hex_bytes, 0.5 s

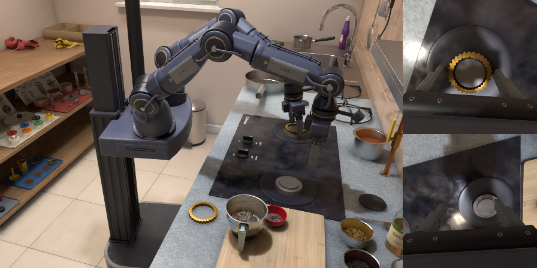R 341 535 833, 0 100 0, -42 0 -91, 89. L 376 620 1160, 20 98 1, 6 0 -100, 90. Base. Camera 652, 0 49 87, 100 -1 0

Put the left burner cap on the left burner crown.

AC682191A7FFA7882430E7E85D05AE7F37778E42F0800800800
